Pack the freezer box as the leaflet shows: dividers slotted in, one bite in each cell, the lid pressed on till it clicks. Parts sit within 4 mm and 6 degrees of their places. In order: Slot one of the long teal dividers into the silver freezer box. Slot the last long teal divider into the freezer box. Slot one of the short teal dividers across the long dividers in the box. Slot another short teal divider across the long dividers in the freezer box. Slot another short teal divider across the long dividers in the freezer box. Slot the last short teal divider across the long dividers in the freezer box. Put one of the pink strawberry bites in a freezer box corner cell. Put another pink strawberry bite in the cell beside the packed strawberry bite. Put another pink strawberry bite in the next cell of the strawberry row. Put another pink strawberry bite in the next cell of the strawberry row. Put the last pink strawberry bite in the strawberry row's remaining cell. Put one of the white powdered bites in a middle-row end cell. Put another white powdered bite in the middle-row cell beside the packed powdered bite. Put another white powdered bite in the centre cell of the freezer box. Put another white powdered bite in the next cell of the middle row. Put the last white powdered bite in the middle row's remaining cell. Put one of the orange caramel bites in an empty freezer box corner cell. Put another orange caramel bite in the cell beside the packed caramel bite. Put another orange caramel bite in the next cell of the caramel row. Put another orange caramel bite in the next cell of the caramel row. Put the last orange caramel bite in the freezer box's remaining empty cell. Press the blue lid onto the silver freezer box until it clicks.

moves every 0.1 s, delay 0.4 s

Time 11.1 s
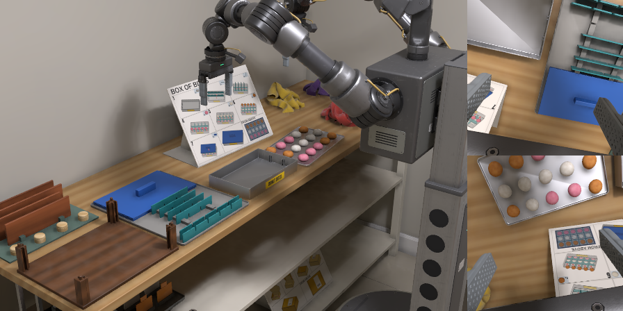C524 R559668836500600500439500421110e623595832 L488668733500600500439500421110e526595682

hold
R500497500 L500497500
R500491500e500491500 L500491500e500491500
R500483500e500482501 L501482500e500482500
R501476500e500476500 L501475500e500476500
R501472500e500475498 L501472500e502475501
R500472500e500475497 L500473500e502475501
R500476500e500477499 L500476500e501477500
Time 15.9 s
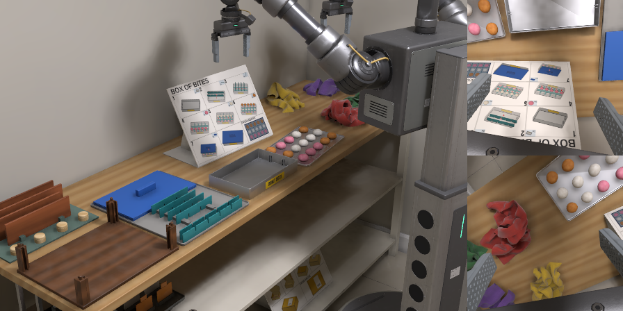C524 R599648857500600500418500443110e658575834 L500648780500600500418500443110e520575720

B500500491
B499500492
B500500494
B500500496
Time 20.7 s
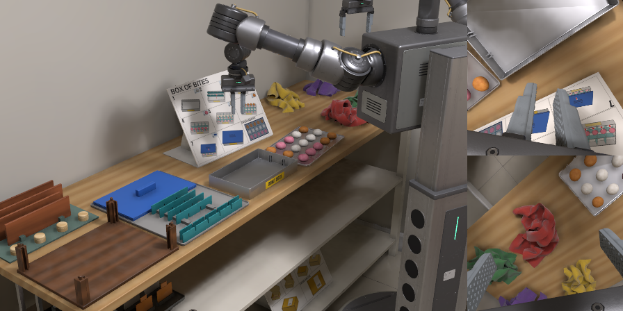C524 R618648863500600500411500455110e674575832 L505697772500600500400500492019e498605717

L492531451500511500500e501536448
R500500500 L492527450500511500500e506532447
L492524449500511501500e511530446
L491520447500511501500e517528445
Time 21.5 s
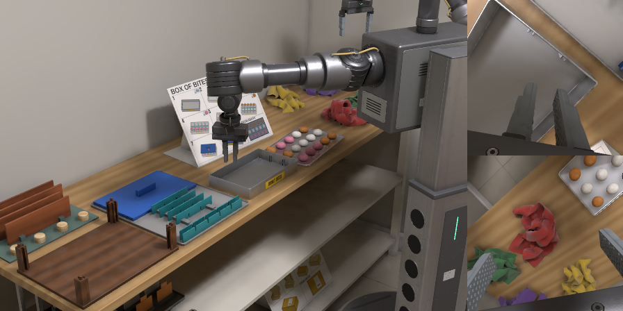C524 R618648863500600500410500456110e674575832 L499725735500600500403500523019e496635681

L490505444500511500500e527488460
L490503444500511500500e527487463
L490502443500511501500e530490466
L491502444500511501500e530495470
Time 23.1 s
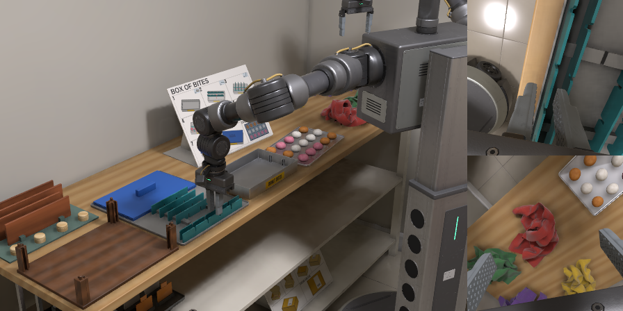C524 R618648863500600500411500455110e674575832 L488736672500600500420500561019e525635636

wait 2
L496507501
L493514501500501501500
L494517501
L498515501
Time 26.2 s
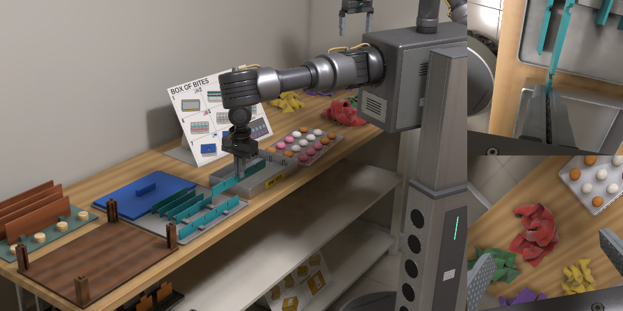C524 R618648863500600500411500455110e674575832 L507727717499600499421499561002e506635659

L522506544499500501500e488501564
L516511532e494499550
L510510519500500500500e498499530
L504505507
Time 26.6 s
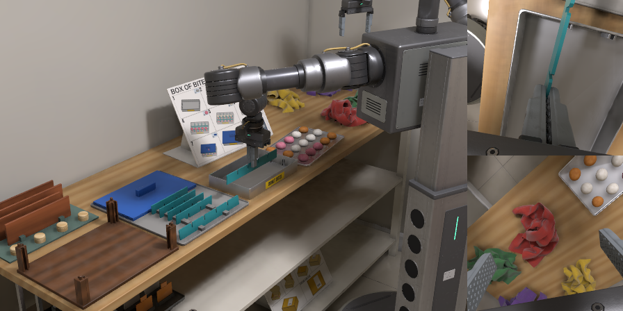C524 R618648863500600500411500455110e674575832 L518727738499600499421500561002e495642684

hold
hold
hold
hold
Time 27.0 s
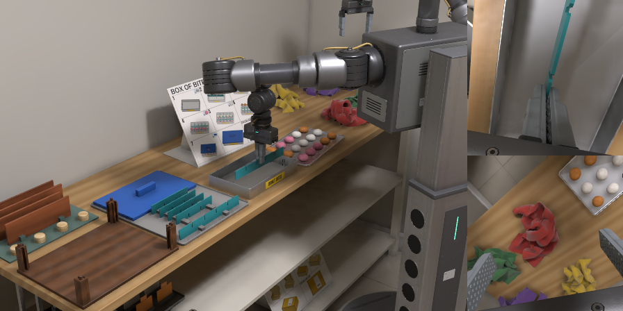C524 R618648864500600500411500455110e674575832 L524731750498600498421500561002e492642706

L500502500
L500503499
L500504499e500496503
L500504499499501500500e500495506
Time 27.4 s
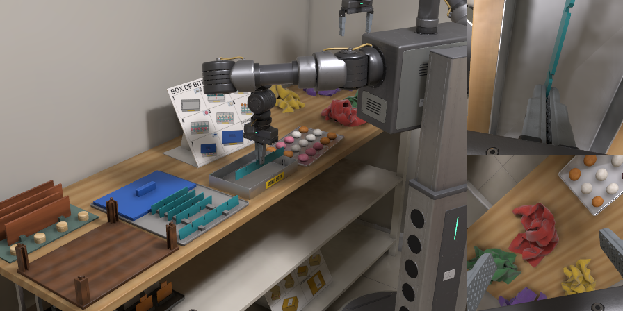C524 R618648863500600500411500455110e674575832 L524731750498600498421500561002e492642706

L500504501
L502504502500500500500
L502504502
L500504500502500499500
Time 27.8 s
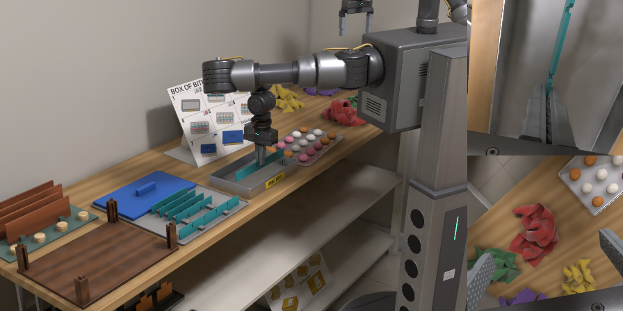C524 R618648863500600500411500455110e674575832 L524732750498600498421500561002e492641706

L499505499
L499505499502500499500
L500505500501500499500
L500505500
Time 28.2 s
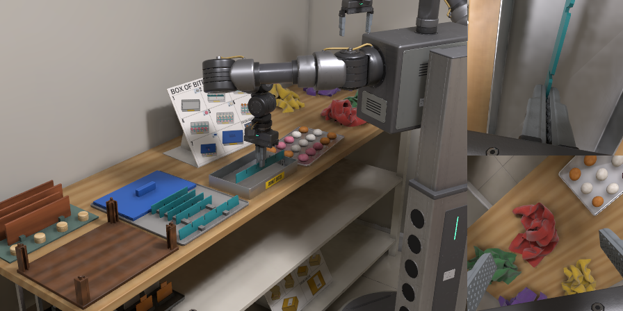C524 R618648863500600500411500455110e674575832 L524734751499600498421500562002e492641708

L501505500
L501499500
L500497500
hold
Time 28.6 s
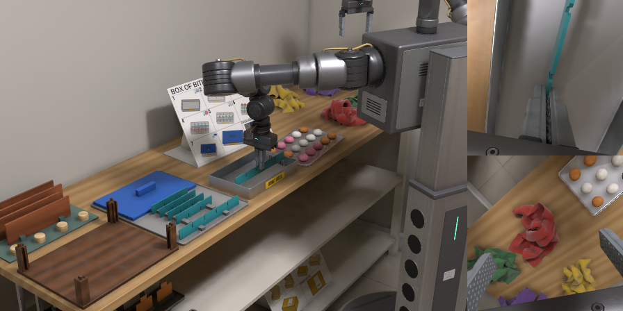C524 R618648863500600500411500455110e674575832 L524736750500600500421500561002e492643706

hold
hold
hold
L501500500
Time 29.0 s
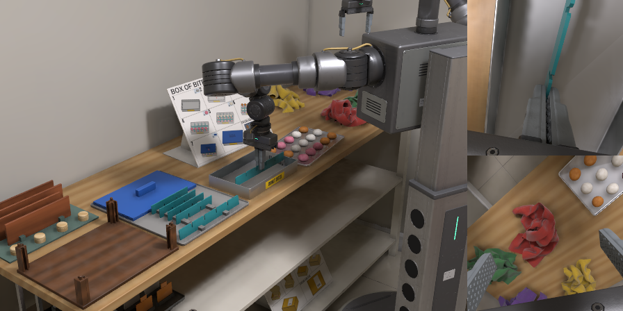C524 R618648863500600500411500455110e674575832 L524736750500600500421500562002e492643706

L501501500
L502502500
L502502499
L503501498
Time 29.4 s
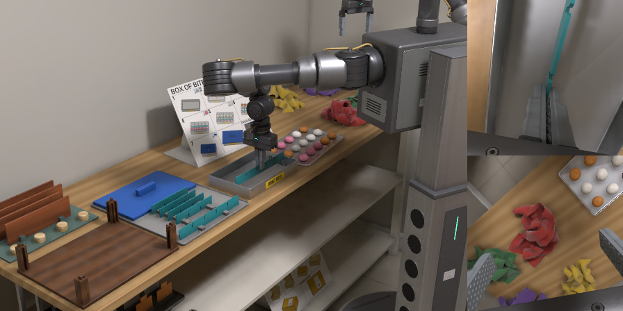C524 R618648863500600500411500455110e674575832 L524736750500600500421500562002e492643705

hold
hold
L501501499
L500501500
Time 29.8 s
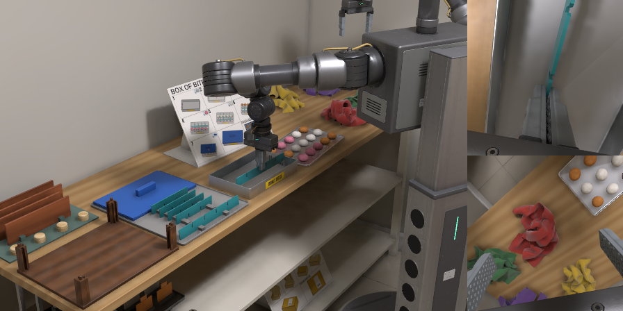C524 R618648863500600500411500455110e674575832 L524737750500600500421500561002e492643706

L498500501
L497500502
L497500502
L498501502
L498502501
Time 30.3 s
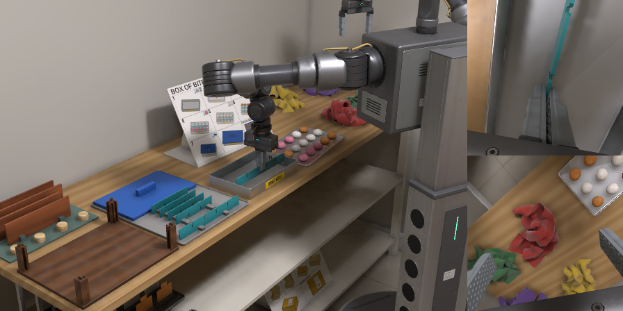C524 R618648863500600500411500455110e674575832 L524737750500600500421500561002e492643706

L500503500
L501503499
L502503499
L503503499
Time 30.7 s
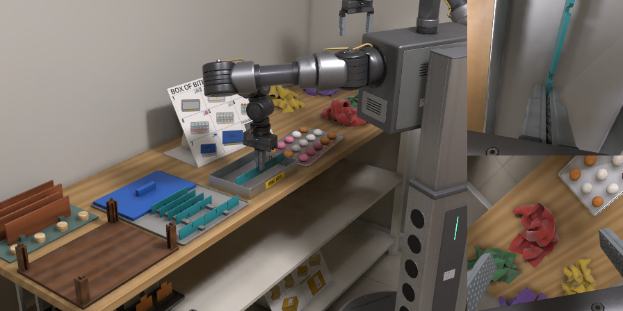C524 R618648863500600500411500455110e674575832 L524737750501600499421501561002e492643706

L502503499
L500505500
L500506500
L500506500
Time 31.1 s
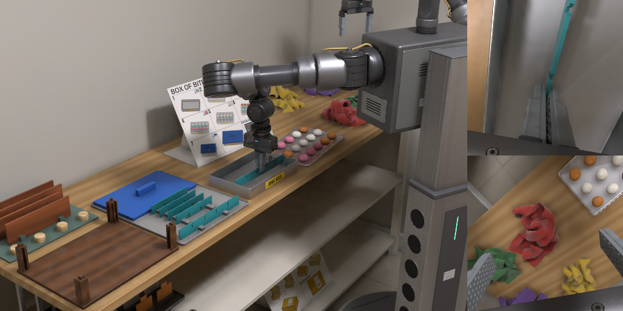C524 R618648863500600500411500455110e674575832 L524738750500600500421500562002e492644706

L500505500
L500505500
L500504500
hold
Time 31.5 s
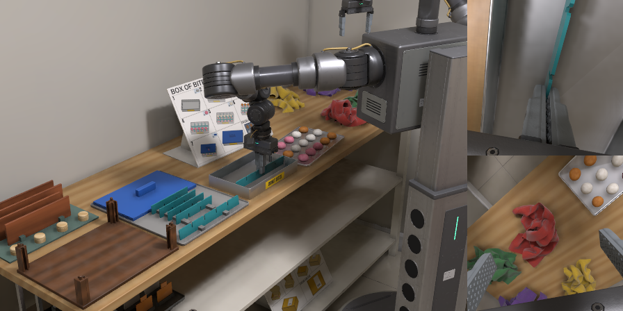C524 R618648863500600500411500455110e674575832 L524740750500600500421500562002e492645707

hold
hold
hold
L500500499499500500518
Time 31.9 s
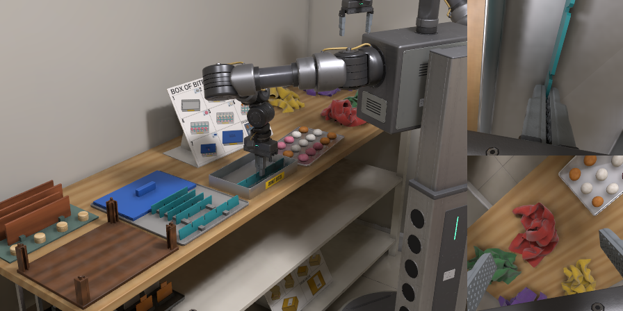C524 R618648863500600500411500455110e674575832 L524742750500600500421500562002e492646707

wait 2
L500500500500500501500
L500497500
L501485500
L499473498
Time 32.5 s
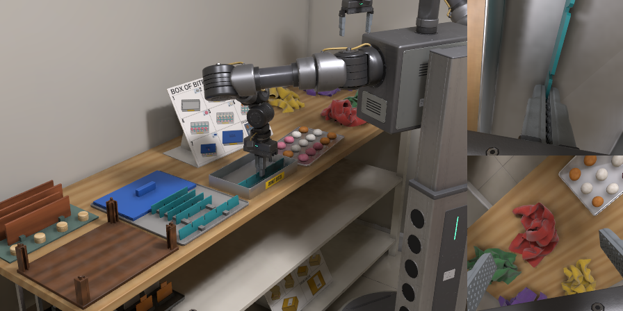C524 R618648863500600500411500455110e674575832 L524743750501600500421501561008e492646706

L490472484
L481479466
L475490455
L473497451
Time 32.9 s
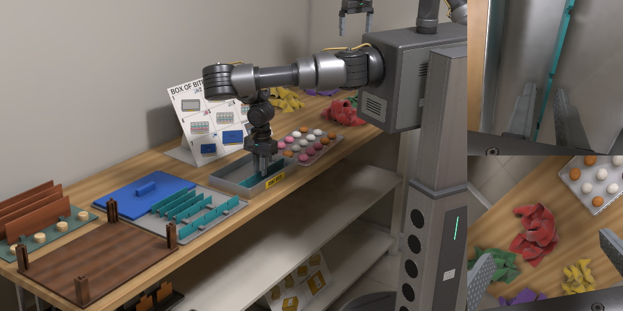C524 R618648863500600500411500455110e674575832 L524740750500600500421500561020e492645706

L473500451
L474500452
L473500452
L473500452e528499450
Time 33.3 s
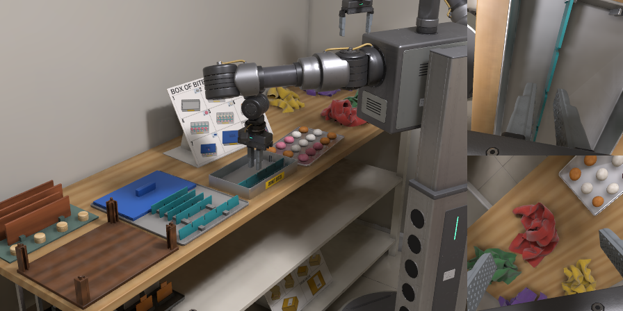C524 R618648863500600500411500455110e674575832 L518731739500600500421500562020e494641688

L473500452e528499455
L473500451e526494461
L473500451
L473500452
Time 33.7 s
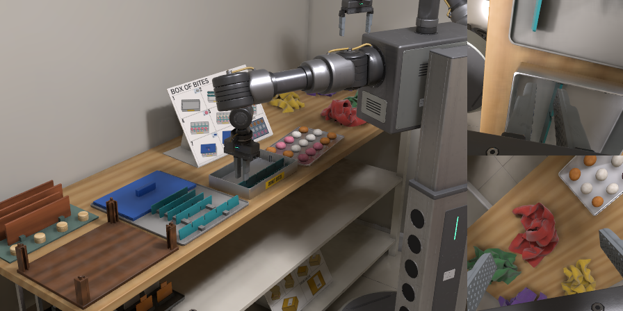C524 R618648863500600500411500455110e674575832 L507732719500600500421500561020e503639663

L473501453
L475503457e515498484
L480508465e510502489
L486511476e504501495
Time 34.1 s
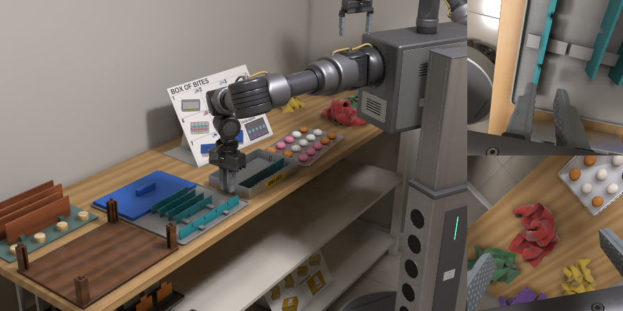C524 R618648863500600500411500455110e674575832 L496732699501600500421500561020e514637647

L493507488e501500498
L498502496
hold
hold
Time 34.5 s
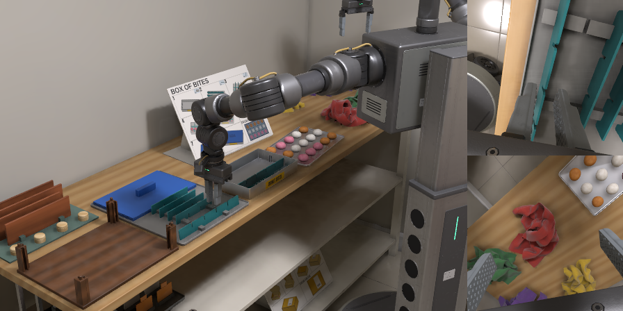C524 R618648863500600500411500455110e674575832 L486733681501600500421500561020e520636640

hold
L500508500
L500516501
L500518501
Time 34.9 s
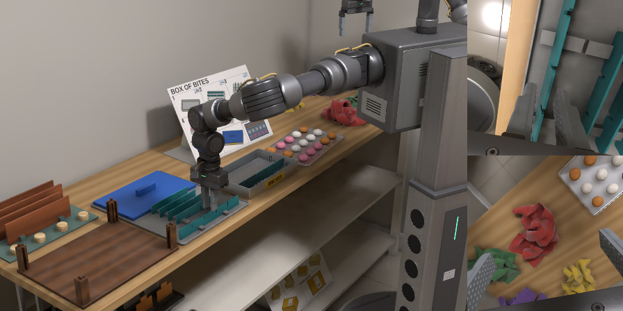C524 R618648863500600500411500455110e674575832 L484735678500600500421500561020e521636640

L499515501
L500508500
hold
hold
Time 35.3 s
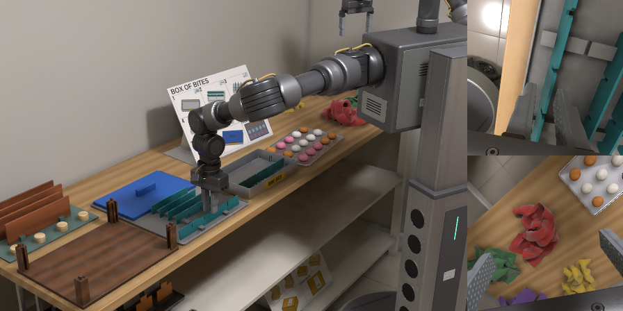C524 R618648863500600500411500455110e674575832 L484738678500600500421500561020e520637641

L500500500
L500500500
L500500500500500500480
hold
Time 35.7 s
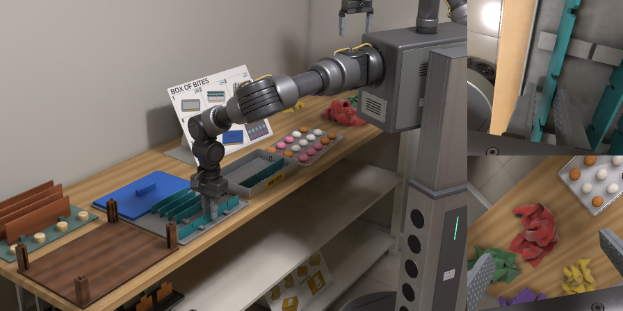C524 R618648863500600500411500455110e674575832 L484742678500600500421500561020e518638642

hold
hold
hold
hold
L500491500
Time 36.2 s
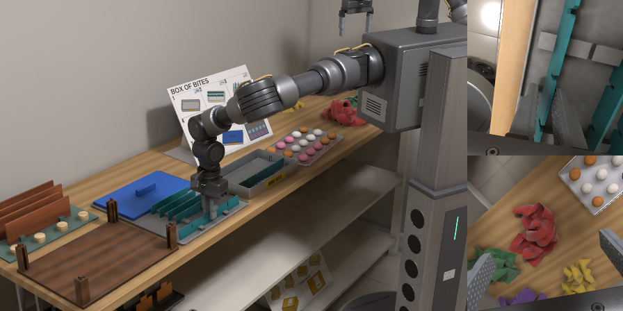C524 R618648863500600500411500455110e674575832 L484742678500600500421500561009e518638642

L500475501
L505465510e507494492
L511465525
L515473540e489492512
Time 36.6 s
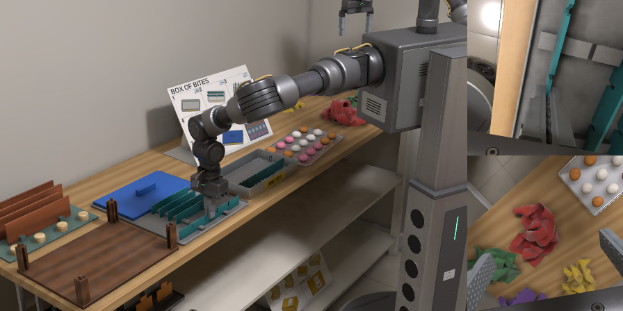C524 R618648863500600500411500455110e674575832 L484742678500600500421500561002e518638642

L518485550e479488522
L520494555e474495530
L521499556e472503536
L521500555500500500500e472510537
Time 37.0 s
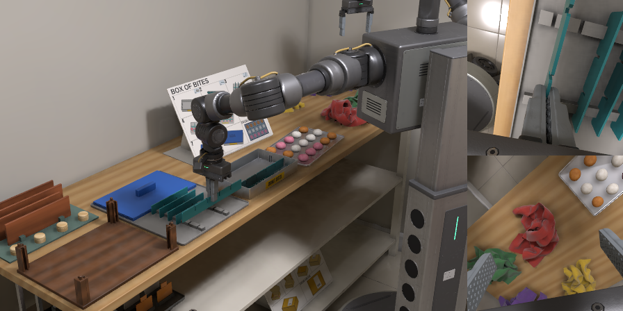C524 R618648863500600500411500455110e674575832 L486729684499600500421499561002e520635640

L521500555
L520500555
L521500556499500500500
L521500555
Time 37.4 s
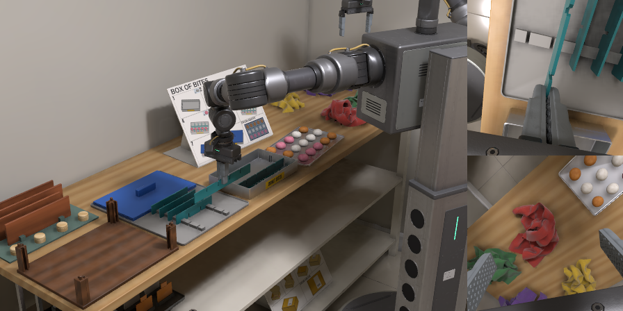C524 R618648863500600500411500455110e674575832 L494727707500600499421500561002e510633652

L520499555
L521501554500500501500e485509562
L521503553e488500565
L518506546e493495558
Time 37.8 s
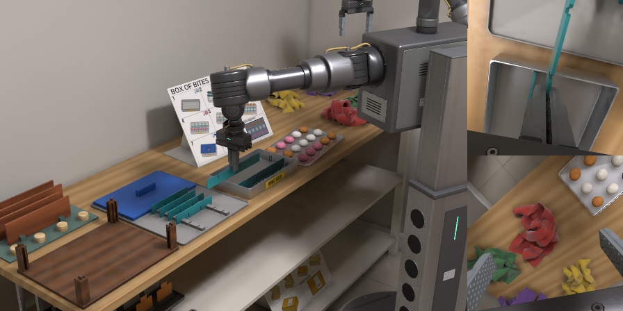C524 R618648863500600500411500455110e674575832 L503727730499600499421500561002e499638671

L511510534500500500500e497495542
L507510520e500498528
L503506507
hold
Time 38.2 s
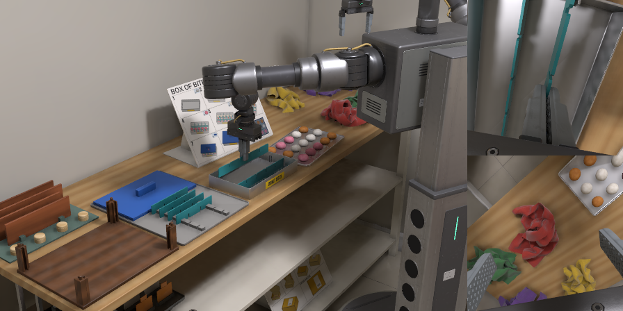C524 R618648863500600500411500455110e674575832 L511728752498600499421500561002e492642697

L500500499
hold
hold
hold
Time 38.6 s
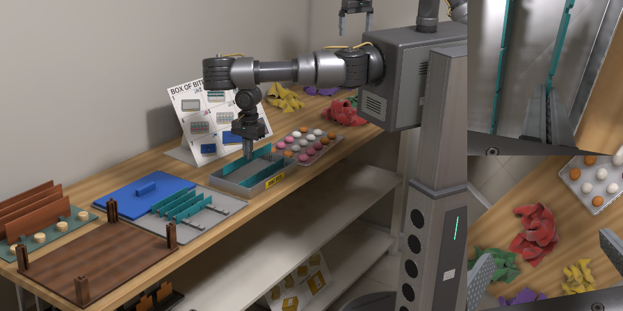C524 R618648863500600500411500455110e674574832 L513731759499600498421500561002e492640710

L499500499
L498502498499500500500
L498503497e500498503
L499504499e500497504
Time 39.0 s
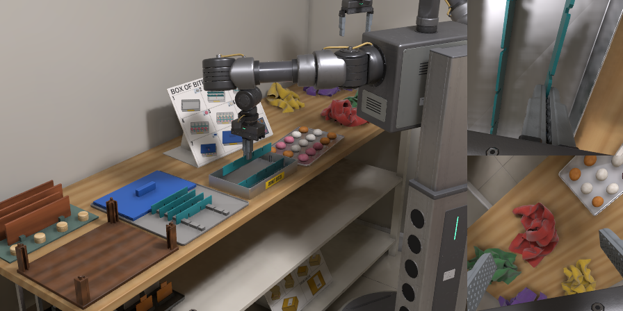C524 R618648863500600500411500455110e674575833 L513731759499600498421500561002e492640709

L500504501e500497504
L502504502
L502504501
L501504500501500500500
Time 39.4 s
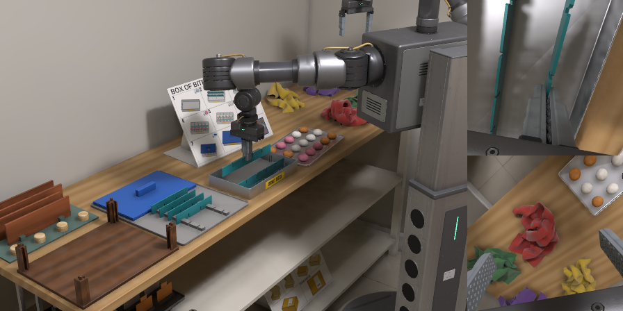C524 R618648863500600500411500455110e674575832 L513732758499600497421500561002e492640710

L500505500502500499500
L500505499
L500505499501500499500
L500505500
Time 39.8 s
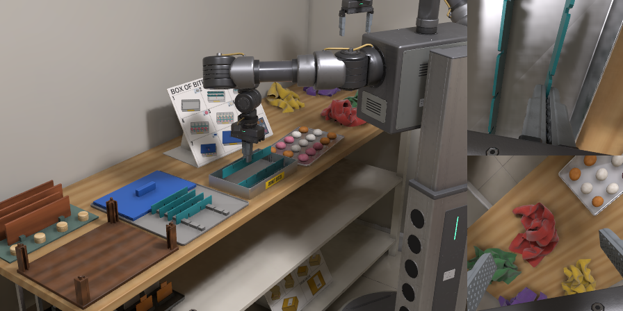C524 R618648863500600500411500455110e674575832 L513734759499600498421500561002e492640711

L500505500
L500505500
L500505500
L500505500
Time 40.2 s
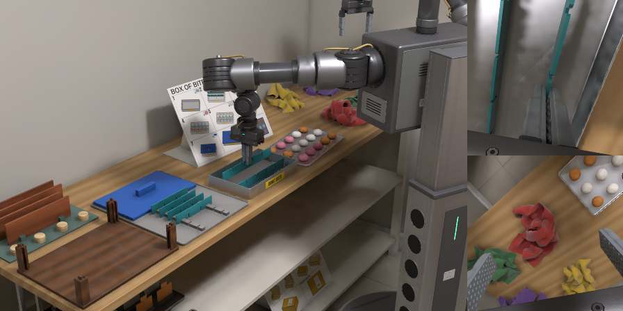C524 R618648863500600500411500455110e674575832 L513736759500600499421500561002e492641709

L500505500
L500506500
L500506500
L500505500
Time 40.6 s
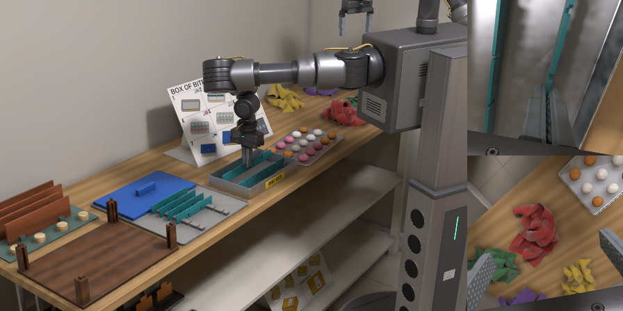C524 R618648863500600500411500455110e674575832 L513738759500600499421500561002e492642709

L500505500
L500505500
L500504500
hold
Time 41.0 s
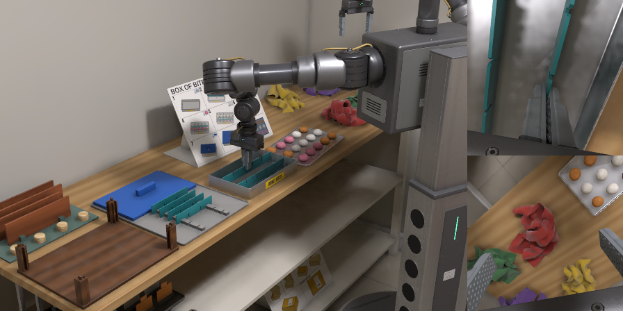C524 R618648863500600500411500455110e674575832 L513741759500600499421500561002e492643710

hold
hold
hold
hold
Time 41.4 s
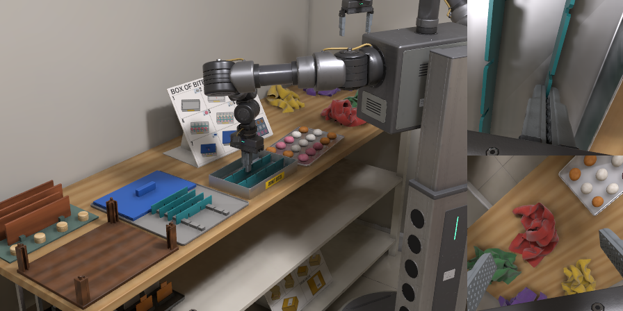C524 R618648863500600500411500455110e674575832 L513742759500600500421500561002e492644710

hold
hold
hold
L500500500500500500518
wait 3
L501494500
L501480500
L497472494
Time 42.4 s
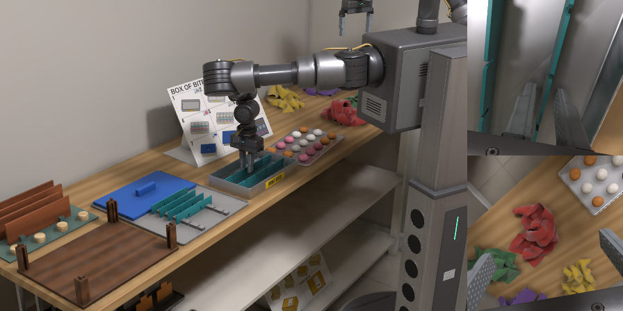C524 R618648863500600500411500455110e674575832 L513742759500600500421500561020e492644710

L487475479
L478483464
L474492456
L472498453
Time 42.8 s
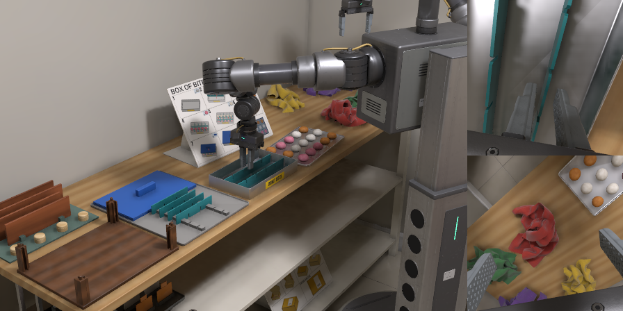C524 R618648863500600500411500455110e674575832 L513737759500600500421500561020e492643709

L471501453500500500500
L472500454
L472500454
L472500454
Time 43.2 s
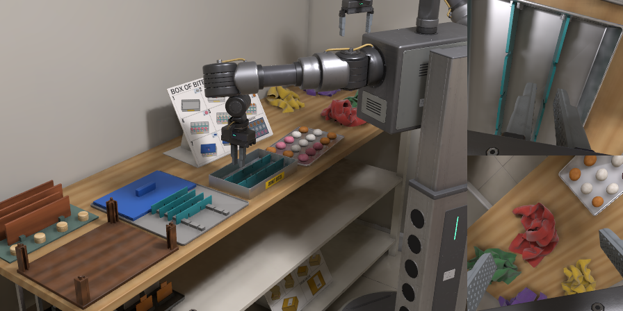C524 R618648863500600500411500455110e674575832 L504731744500600500421500561020e493640692

L472500453
L472500453e519502467
L471500453e518503470
L472500455e515502476
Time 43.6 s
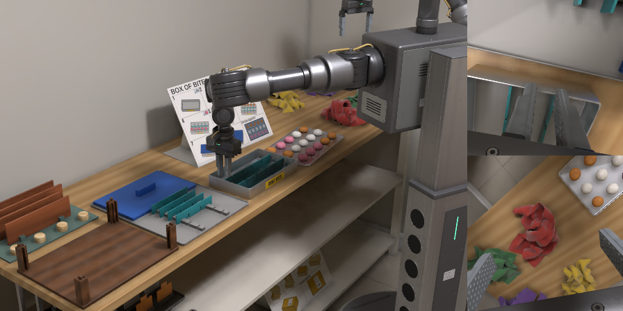C524 R618648863500600500411500455110e674575832 L492732725500600500421500561020e499640672

L473502455e513500481
L476505460e510501486
L482509470500500501500
L488510481
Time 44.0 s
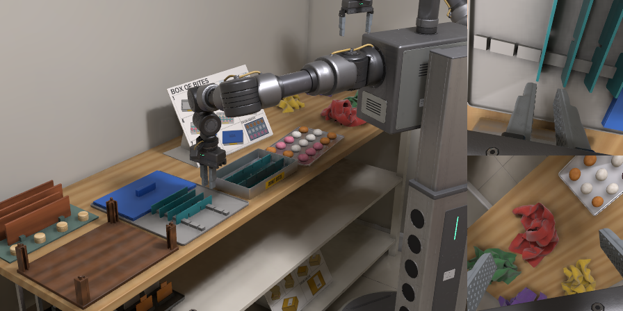C524 R618648863500600500411500455110e674575832 L480732705501600500421500561020e506640657

L494505491
hold
hold
hold
